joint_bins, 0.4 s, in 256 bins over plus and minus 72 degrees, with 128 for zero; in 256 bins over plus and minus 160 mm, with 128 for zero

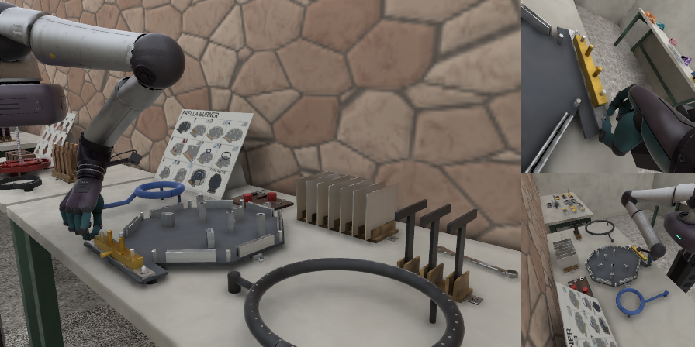R joints 41 101 33 130 65 -88 39, 179 -49 846, 0 0 -100, -45 -89 1, 3, tips 18 33 107, 19 58 107, 7 44 67, -10 42 60, -21 41 54. Torso joints 883. Base. Camera 157 -1024 1189, 41 89 -22, 91 -42 -2

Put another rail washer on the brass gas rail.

127 129 127 126 127 129 128 0 128 128 128 128 128 128 128 128 128 128 128 128 128 128 128 128 128 128 128
